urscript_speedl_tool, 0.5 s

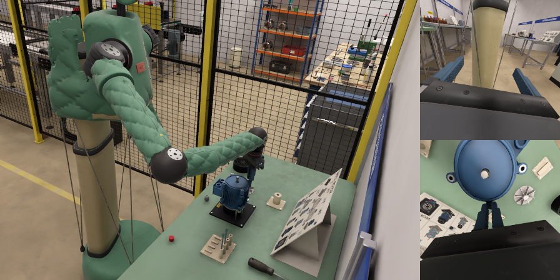R 248 846 1241, 0 100 0, -39 0 92, 9. L -403 1040 1885, -51 -4 -86, -85 11 51, 110. Base. Camera 1036, 3 47 88, 100 -7 0

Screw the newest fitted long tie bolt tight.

speedl(in_tool([0.000, 0.000, 0.000, 0.00, 0.01, 2.08]), a=5) # right
rq_move(255) # right
speedl(in_tool([0.000, 0.000, 0.000, 0.00, 0.00, 0.00]), a=5) # left
rq_move(0) # left
set_base([0.000, 0.000, 0.000])
